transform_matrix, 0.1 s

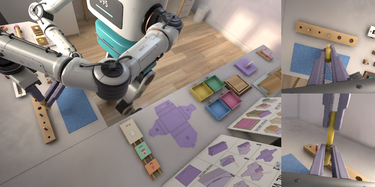R 510 32 79, 88 45 -14, 45 -89 0, 16. L 514 35 148, 3 0 -100, 17 -99 0, 14. Base. Camera 482 453 661, -47 -26 -84, -68 71 16
right matrix: 0.119 0.453 0.883 0.510 0.065 -0.891 0.448 0.032 0.991 0.004 -0.136 0.079; gripper: 0.016
left matrix: 0.985 0.171 0.032 0.514 0.170 -0.985 0.005 0.035 0.032 0.001 -0.999 0.148; gripper: 0.014
base: 0.000 0.000 0.000

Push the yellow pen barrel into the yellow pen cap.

right matrix: 0.125 0.452 0.883 0.511 0.065 -0.892 0.447 0.032 0.990 0.001 -0.140 0.080; gripper: 0.010
left matrix: 0.943 -0.332 0.034 0.514 -0.333 -0.943 0.005 0.035 0.030 -0.015 -0.999 0.147; gripper: 0.010
